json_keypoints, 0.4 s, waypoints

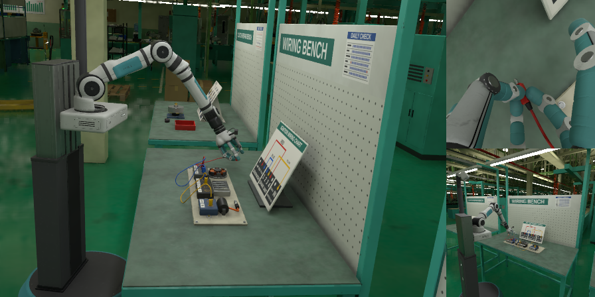R 720 244 886, 55 -10 -83, -83 0 -56, 6, tips 0 -5 138, 89 -29 145, 11 8 143, -12 7 142, -89 -29 145. Base. Camera 836 -1891 1531, -8 96 -27, 99 10 6
{"arm": {"points": [653.8, 256.0, 985.5, 731.0, 243.9, 893.6, 709.5, 243.8, 879.1], "thumb": [0.0, -4.7, 138.2], "index": [89.2, -29.2, 144.8], "middle": [11.4, 7.8, 143.1], "ring": [-12.4, 7.2, 142.4], "little": [-88.8, -28.6, 145.0]}, "base": [0.0, 0.0, 0.000]}

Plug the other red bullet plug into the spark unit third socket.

{"arm": {"points": [654.6, 254.2, 995.9, 726.2, 236.4, 900.8, 709.4, 237.6, 890.0], "thumb": [0.0, -0.7, 135.2], "index": [88.9, -29.1, 145.0], "middle": [-3.6, 0.8, 134.1], "ring": [2.6, 0.2, 133.4], "little": [-88.8, -28.4, 144.9]}, "base": [0.0, -0.1, 0.000]}
